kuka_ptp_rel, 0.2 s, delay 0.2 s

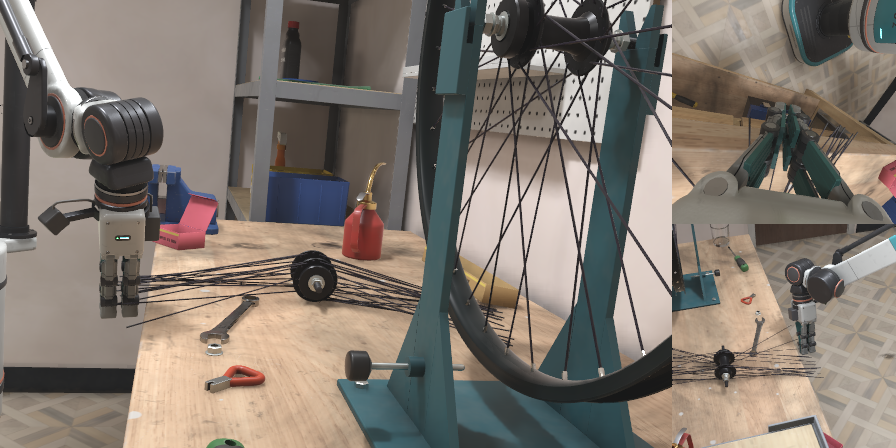R joints 9 33 133 13 107 -60, 569 -28 -4, -25 25 -93, -76 55 36, 5. Torso joints 18. Camera 1302 -673 275, -52 84 -15, 84 54 10

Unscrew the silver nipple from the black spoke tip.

PTP_REL {A1 -7.20, A2 -4.74, A3 6.58, A4 -15.61, A5 -14.27, A6 13.28}
GRIP(0.0)
